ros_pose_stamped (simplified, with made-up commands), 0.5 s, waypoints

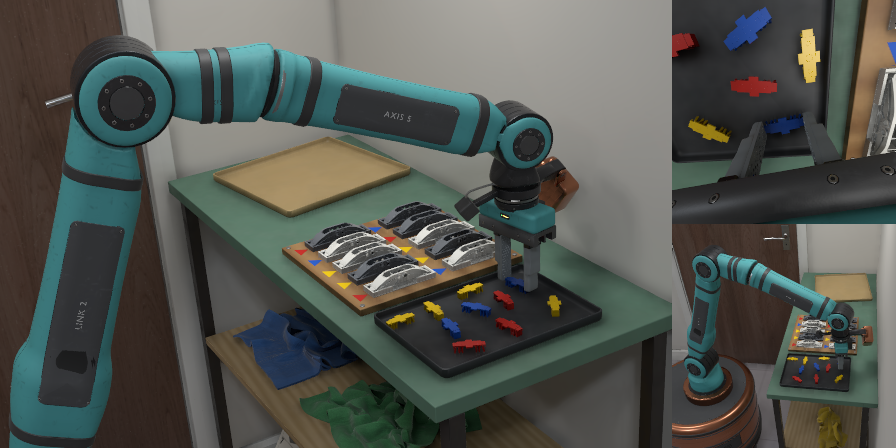R 772 -118 25, 0 0 -100, -20 98 1, 43. Camera -30 -1305 761, 36 84 -40, 90 -43 -9
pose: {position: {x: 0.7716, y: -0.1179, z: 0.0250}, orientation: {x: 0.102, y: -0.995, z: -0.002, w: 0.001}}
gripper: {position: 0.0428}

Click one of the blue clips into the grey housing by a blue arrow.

pose: {position: {x: 0.7705, y: -0.0725, z: 0.0832}, orientation: {x: 0.227, y: -0.974, z: -0.001, w: -0.003}}
gripper: {position: 0.0328}
